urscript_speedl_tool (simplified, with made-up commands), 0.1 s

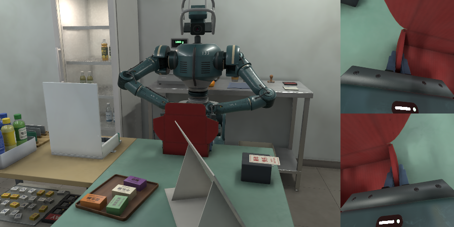R -28 535 1351, -16 76 -63, -98 -3 21, 10. L 179 533 1312, -12 74 -66, -98 3 21, 10. Base. Camera 559, 0 26 96, 100 1 0

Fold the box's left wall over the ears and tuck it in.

right: speedl(in_tool([0.028, -0.021, -0.030, 0.00, 0.00, 0.00]), a=5)
right: rq_move(235)
left: speedl(in_tool([0.027, -0.007, -0.042, 0.00, 0.00, 0.00]), a=5)
left: rq_move(237)
set_base([0.000, 0.000, 0.00])
